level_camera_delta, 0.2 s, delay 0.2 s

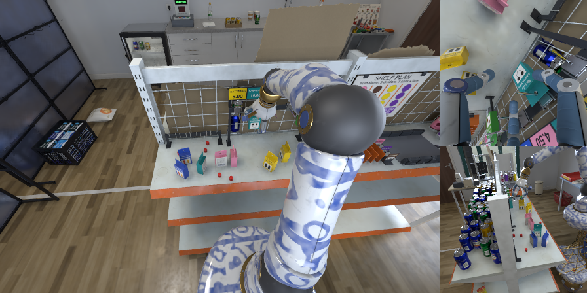R 165 484 595, 0 92 39, -5 -39 92, 73, tips 0 -45 147, 38 22 147, -39 23 147. Base. Camera 681, 0 73 68, 100 0 0

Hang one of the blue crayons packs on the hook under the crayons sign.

R491491485499496497499t500500500i500500499m500500500 B500500500
